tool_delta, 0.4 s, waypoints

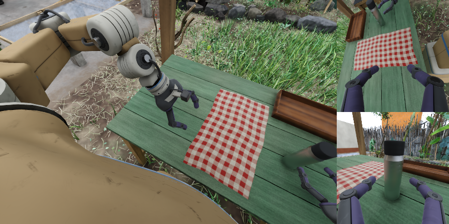R 521 530 95, 2 10 99, 100 0 -2, 77, tips 0 -47 146, 0 47 147. L 69 386 241, 60 79 -10, -51 28 -81, 65, tips 0 41 146, 0 -40 147. Base. Head 31 57. Camera 1425, 0 83 55, 100 0 0

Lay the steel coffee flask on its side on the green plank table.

R501501551500500500501t500500500i500500500 L500500500500500500501t500501500i500500500 B500500500
